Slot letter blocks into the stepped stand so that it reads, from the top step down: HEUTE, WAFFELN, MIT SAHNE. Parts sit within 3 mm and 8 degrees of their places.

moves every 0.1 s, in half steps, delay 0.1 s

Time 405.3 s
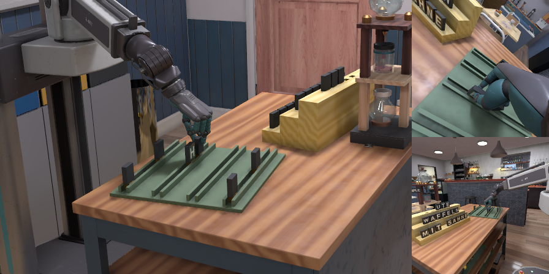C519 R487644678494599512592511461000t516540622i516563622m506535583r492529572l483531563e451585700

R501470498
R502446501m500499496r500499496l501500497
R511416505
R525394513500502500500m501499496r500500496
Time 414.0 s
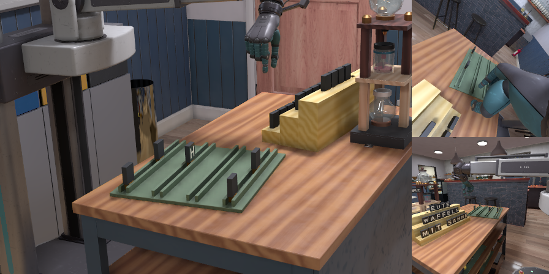C519 R532604697507600501433505426016t515523622i515572623m506536587r492532578l482532570e521553730

R387502424502580504500
R389500425503578502500
R387504424501578498500
R385514424499576492500
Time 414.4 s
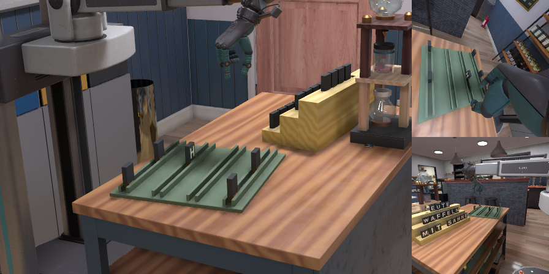C519 R508604682508600498404507474016t515523622i515572623m506536587r492532578l482532570e509553708

R391534429495570489500t500503500i500496499
R402558434497566493500t500502500i500493500
R421580445503558500500t501507499i501489499m500499498r500499498l500500499
R444598458508546506500t500501500i500499500m500500501r500499500l500500501
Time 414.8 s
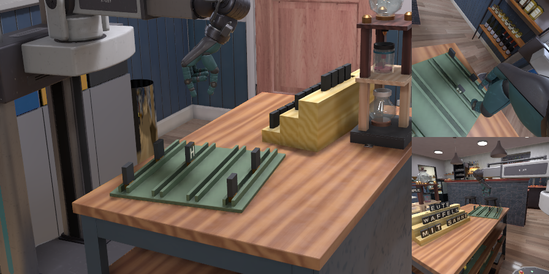C519 R487615668511599492403512522009t515526622i515565623m506536586r492532578l482532570e492561687

R465602473511532508500t500503500i500499500m500500501l500500501
R485588487510516507500t499499501i499504501
R496566495505506506500
R501538498
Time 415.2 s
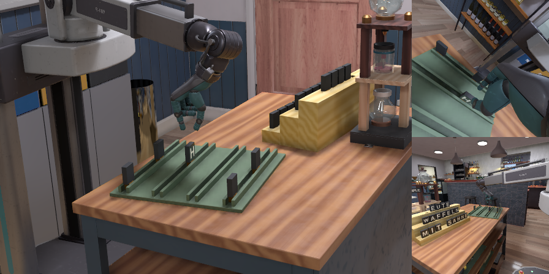C519 R482634664505600497407505538009t515527622i515566623m506536587r492531579l482532571e491578677

R500516500i500501500
R500504500
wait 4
R502500501
hold
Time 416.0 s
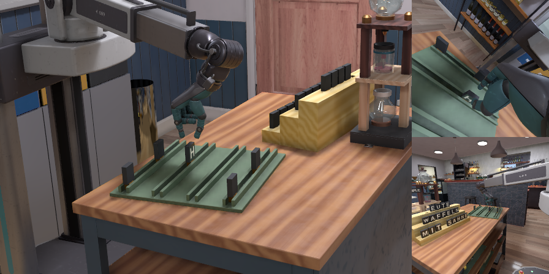C519 R482636664504600497407505537010t515527622i515567623m506536587r492531579l482532571e491580678

R503500500
R503500500
hold
hold
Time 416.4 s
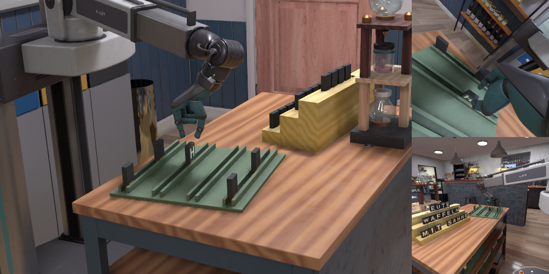C519 R482636664504600497407505537010t515527622i515567623m506536587r492531579l482532571e491580678

R501506498
R501514498t500503500
R503526500t500506500i500496500
R503536500t500506500
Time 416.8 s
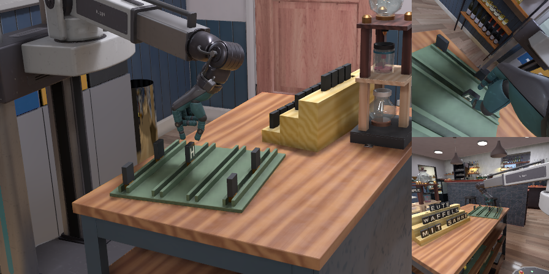C519 R482639664504600497407505537007t515529622i515566623m506536587r492531579l482532571e491583678

R500534500t500506500
R500524500t500505499i501496499
R501512498t500505499i501495499
Rt500504500i500498500
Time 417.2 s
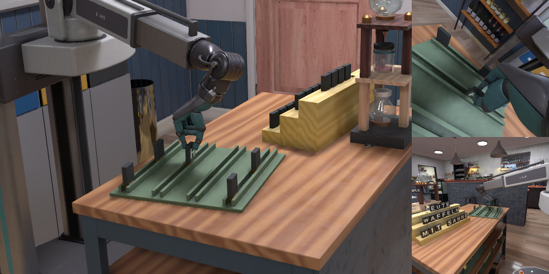C519 R483644664504600497407505537000t515536622i516561622m506536587r492531579l482532571e492588677

Rt500501500i499504501
Rt501506497i500498499m500499497r500500497l501500498
Rt502511495i502490498m500498496r500499496l501499496
Rt502515494i503485496m500498496r500499496l502499496
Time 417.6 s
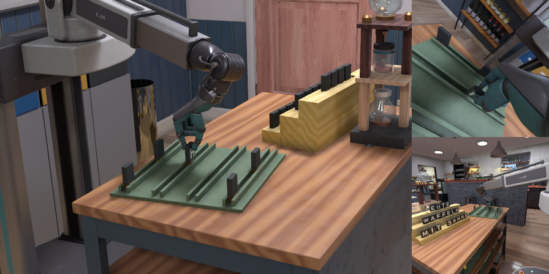C519 R483644664504600497407505537000t515539621i516563622m506535585r492531577l482532569e492588677

Rm501498496r500499496l502499496
Ri501487496m501498496r500499496l502500496
Rm500498496r500499496l501499496
Rm500499496r500499496l501499496
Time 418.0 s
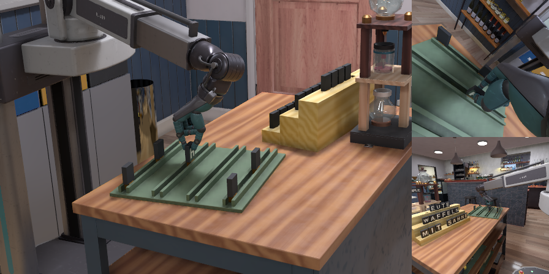C519 R482644664504600497407505537000t516539621i516562622m507533582r492530572l484531563e492588677

Ri502487497m500499496r500499496l500499496
Rm500499496r500499496
Rt501513495m500499496r500499496
R500498500m500499496r500499496l500501499
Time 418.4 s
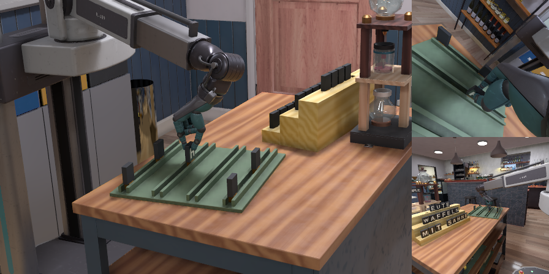C519 R482644664504600497407505537000t515539621i516561622m506533577r492528568l484530559e492588677

R500492500m500499496r500500496l500501499
R500476500m500499496l500501499
R502458501
R508432503500496497500m500500497r499501498
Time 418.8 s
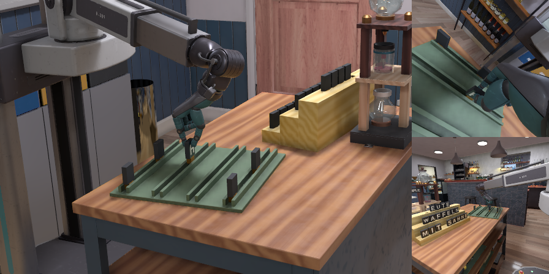C519 R482639664504600497407505537000t515539621i516561622m507532573r492528565l483531557e491583678

R515408510496488495500
R533388523492474494500
R553376539490458493500m500501498r500500498l501500500
R578378557492442497500
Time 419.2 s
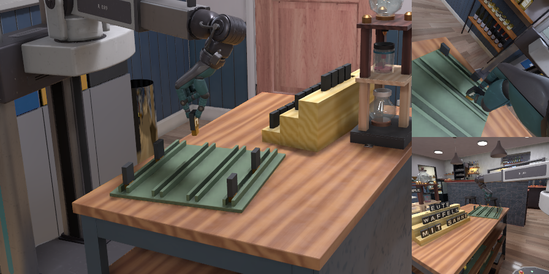C519 R489617669510599494402511519000t515539621i516561622m507532571r492529565l483531557e495563688

R595392566494432501500
R611412572500428507500
R614438575504428512500
R617464574504428512500
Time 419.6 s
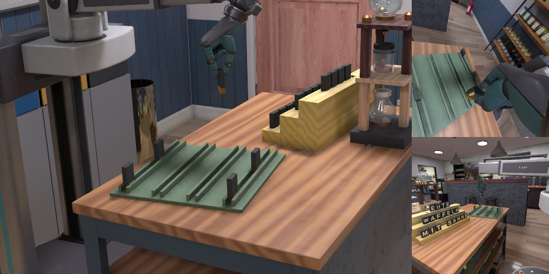C519 R510598684507600498405506470000t515539621i516561622m507533570r492529564l483531556e511548711

R615484576503428509500
R614494577501426506500
R614498577499424502500
R611500575500426500500
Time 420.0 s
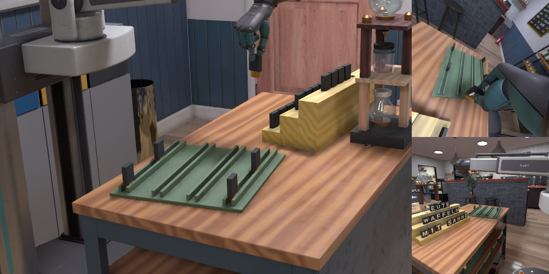C519 R534595701501600501433502425000t515539621i516561622m507533570r492529564l483531556e526547733

R613502576500424500500
R611502575500424497500
R613500576500424497500
R611500575500424497500
